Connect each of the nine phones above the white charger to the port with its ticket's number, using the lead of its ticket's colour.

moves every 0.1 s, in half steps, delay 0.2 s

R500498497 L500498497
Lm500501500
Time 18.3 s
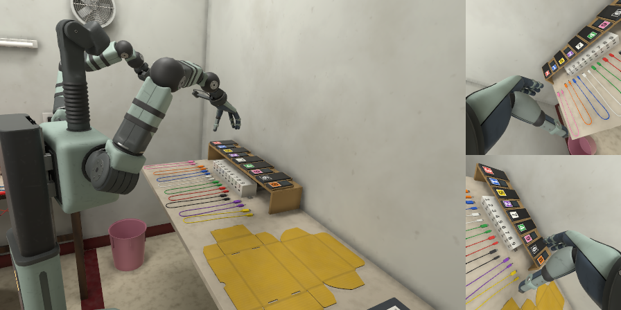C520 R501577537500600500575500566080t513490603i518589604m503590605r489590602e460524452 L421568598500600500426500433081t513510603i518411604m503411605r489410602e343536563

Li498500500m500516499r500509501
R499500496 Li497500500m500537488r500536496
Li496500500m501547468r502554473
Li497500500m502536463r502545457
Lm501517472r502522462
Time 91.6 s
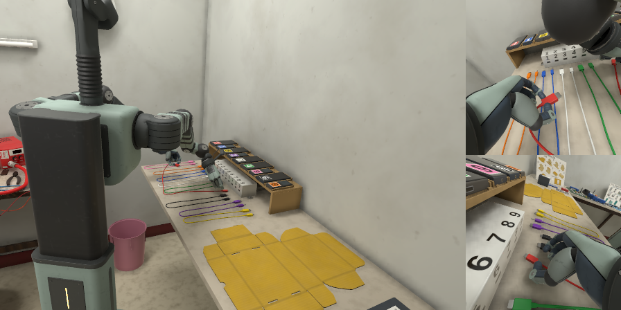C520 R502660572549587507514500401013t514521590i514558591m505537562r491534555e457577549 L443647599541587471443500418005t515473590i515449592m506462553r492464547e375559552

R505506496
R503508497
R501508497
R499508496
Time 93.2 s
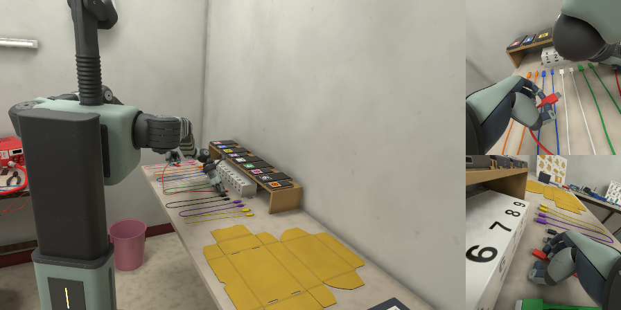C520 R504666573550587506513500401013t515522590i515558591m505537562r491534555e456585547 L443647598541587471443500418005t515473590i515449592m506462553r492464547e375559552

hold
Rt499499501
hold
Rt499499501
hold
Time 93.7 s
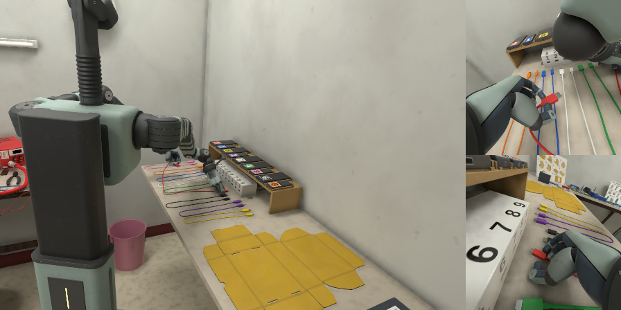C520 R504666573550587507513500401013t514521590i514558592m505537562r491534555e456585547 L443647598541587471443500418005t515473590i515449592m506462553r492464547e375559552

hold
R500498494t499500501i500499500
R500500494t500504500i500495500
Rt500505500
Ri500495500
R500502494i501495500
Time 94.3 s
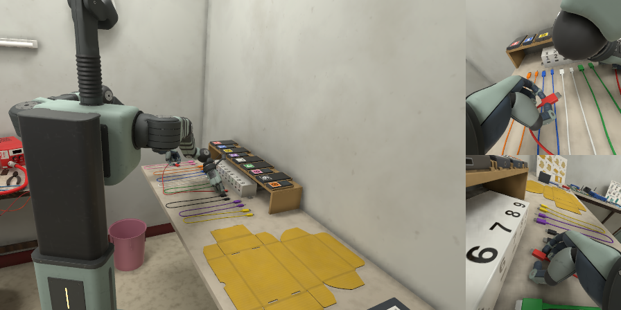C520 R504666573550587507513500401011t514522591i514555592m505536562r491534555e457585547 L443647599541587471443500418005t515473590i515449592m506462553r492464547e375559552

Ri501495500
Rt500502500i501495500
Rt499503500i500495500
Ri500497500
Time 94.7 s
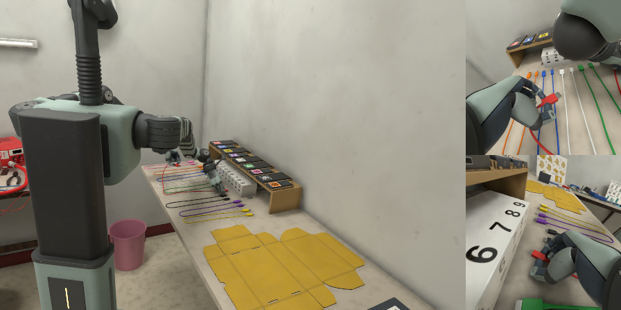C520 R504666573550587507513500401005t515526591i515550592m505536562r491534555e457585547 L443647598541587471443500418005t515473590i515449592m506462553r492464547e375559552

Rt500502499i501497498
Rt500507496i501492495m500500498r500500498
Rt501512493i502488492m500500497
Ri502489493r500500498
